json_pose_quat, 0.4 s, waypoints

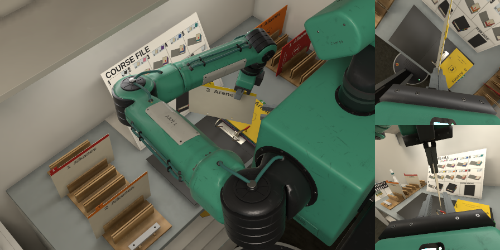R 337 -201 1035, 87 48 -10, 48 -88 1, 28. L 417 -159 1090, 15 9 -98, 48 -88 0, 0. Base. Camera -86 574 2086, 42 -43 -79, -72 -70 0
{"right": {"position": [0.337, -0.201, 1.035], "rotation": [0.163, -0.718, -0.186, -0.650], "gripper": 0.028}, "left": {"position": [0.417, -0.159, 1.090], "rotation": [0.025, -0.965, -0.248, -0.086], "gripper": 0.000}, "base": [0.000, 0.000, 0.000]}

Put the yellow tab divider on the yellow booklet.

{"right": {"position": [0.374, -0.181, 1.031], "rotation": [0.166, -0.718, -0.188, -0.649], "gripper": 0.018}}
